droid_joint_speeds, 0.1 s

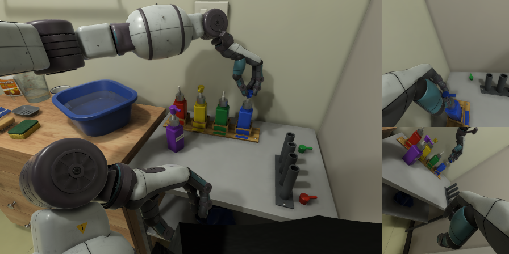R joints 16 -4 -52 138 -67 -115 19, 377 -18 911, 0 -39 -92, 95 -29 13, 50, tips 22 23 154, 30 93 155, 6 93 154. L joints 98 26 -75 69 92 -57 -7, 876 -12 980, -16 -16 -97, -68 74 -1, 2, tips 26 -46 151, 28 -83 156, 7 -55 148. Torso joints 480. Base. Camera 163 -145 1306, 74 37 -57, 44 -90 -2

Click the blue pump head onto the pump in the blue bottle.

[0.00, 0.00, 0.00, 0.00, 0.00, 0.00, 0.00, 0.58, 0.000, 0.000, 0.000, 0.000, 0.000, 0.000, 0.000, 0.000, 0.000, -0.01, -0.18, 0.15, -0.39, 0.34, -0.37, -0.91, 1.00, -0.012, 0.009, 0.000, 0.004, 0.040, -0.020, 0.000, 0.000, 0.000, 0.000, 0.000, 0.000, 0.00]
